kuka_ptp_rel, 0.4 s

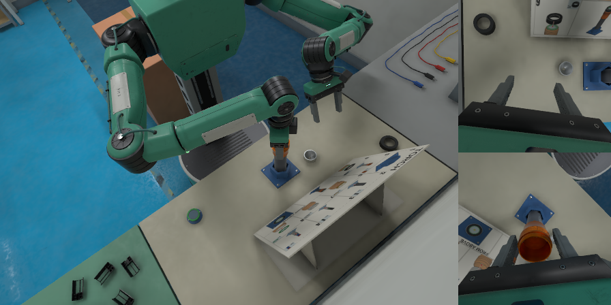R joints 88 19 -83 95 -91 96 -157, 573 -13 163, 0 1 -100, -78 62 1, 64. L joints 52 44 -50 126 -129 101 56, 543 199 120, 42 -5 -91, -11 -99 0, 73. Torso joints 580. Base. Camera 946 -290 868, -52 17 -84, 51 85 -15

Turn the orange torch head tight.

R: PTP_REL {A1 -0.05, A2 0.13, A3 0.09, A4 0.11, A5 -0.13, A6 -0.21, A7 0.10}
R: GRIP(46.1)
